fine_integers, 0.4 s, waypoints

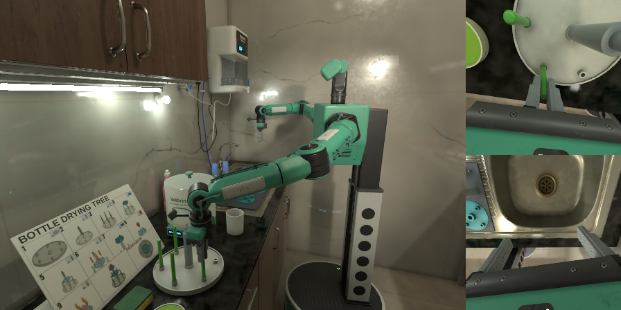R 477 -449 289, 0 0 -100, -1 -100 0, 110. L 599 724 105, 0 -1 -100, -17 -98 1, 11. Base. Camera 381 1402 609, 16 -96 -23, -99 -16 -2
47658,-44909,28911,-31376,184,-7,11000,59861,72355,10485,31246,-2733,7,1084,0,0,0

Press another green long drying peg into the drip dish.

47620,-45001,28851,-31415,-16,7,11000,59854,72322,10480,31254,-2867,70,2384,7,35,4
